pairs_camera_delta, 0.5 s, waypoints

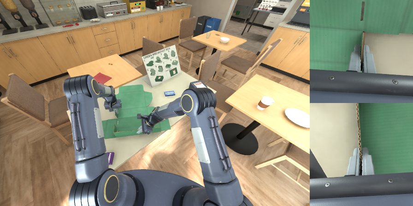R -111 193 801, -60 58 54, -14 -75 64, 3. L -296 73 903, 0 65 76, -99 10 -9, 3. Base. Camera 780, 0 -66 -75

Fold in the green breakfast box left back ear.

R: position x=-1 y=-1 z=+1 rotation rx=+0.3 ry=+0.3 rz=+0.0 grip=-3 | L: position x=+6 y=+26 z=-22 rotation rx=+18.5 ry=-1.6 rz=+1.5 grip=+1 | base forward=+0 left=+0 turn_left=+0.0
